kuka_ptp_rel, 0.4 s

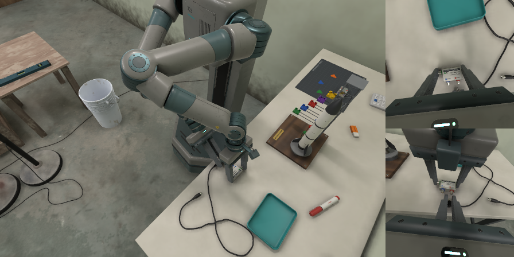R joints 56 -14 -88 92 -131 49 9, 352 433 822, -6 78 -62, 100 8 0, 12. L joints 95 -13 116 139 116 57 -36, 328 505 817, -2 26 -97, 100 9 0, 72. Torso joints 655. Camera 681 664 1612, -35 -45 -82, -79 61 0

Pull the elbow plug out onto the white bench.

R: PTP_REL {A1 -0.02, A2 0.09, A3 0.04, A4 0.16, A5 -0.08, A6 0.02, A7 0.07}
R: GRIP(27.2)
L: GRIP(61.5)
